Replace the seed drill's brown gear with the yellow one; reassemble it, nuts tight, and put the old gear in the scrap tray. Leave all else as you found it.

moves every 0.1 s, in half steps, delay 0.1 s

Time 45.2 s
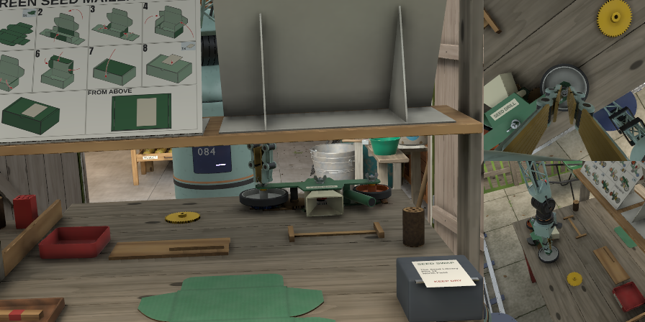C512 R510605706500600500423500564015e501406736

R500492500500478500500
R500490500500478500500
R500490500500482500500
R500492500500488500500
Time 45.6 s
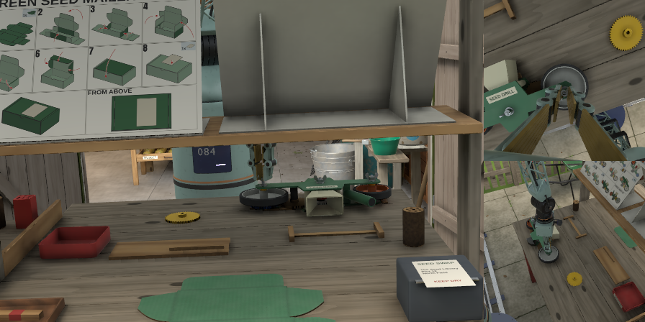C512 R510603706500600500412500548015e501405737

R500496500500494500500
hold
hold
R499492494502504500500
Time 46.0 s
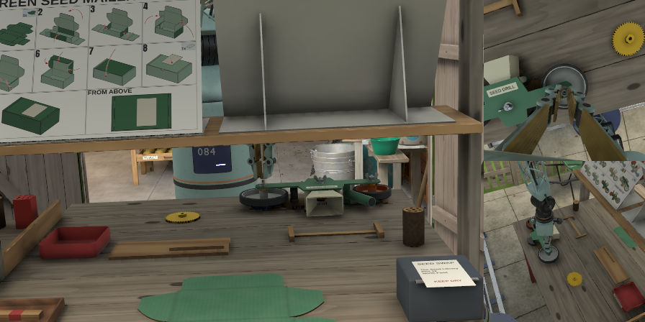C512 R510602706500600499410500543015e501404738

R495484484500510500500
R491484469500518500500
R486490455500524500500
R483494442500530500500
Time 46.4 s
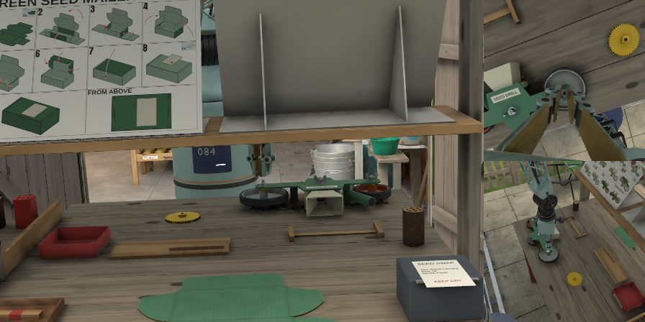C512 R509599703500600500413500550015e499403739

R484498436500534500500
R482506436498534500500
R483516438498532502500
R485528446496528502500
